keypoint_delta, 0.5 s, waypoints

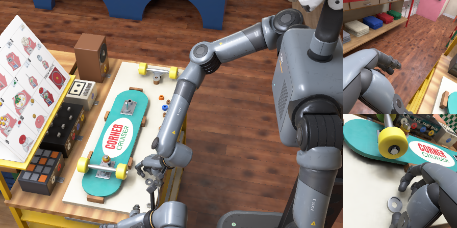R -66 1285 898, -8 99 -12, -74 2 67, 24, tips 17 19 108, 26 74 109, 6 44 75, -13 40 67. L -142 1148 656, -35 69 63, 80 -14 59, 96, tips 17 13 122, 29 -106 123, 6 -107 125, -18 -107 121. Camera 1313, 1 72 69, 100 -1 0

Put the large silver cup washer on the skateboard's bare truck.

R498512501503500495496501501t500500500i500500500m500500500r500500500 L500500500
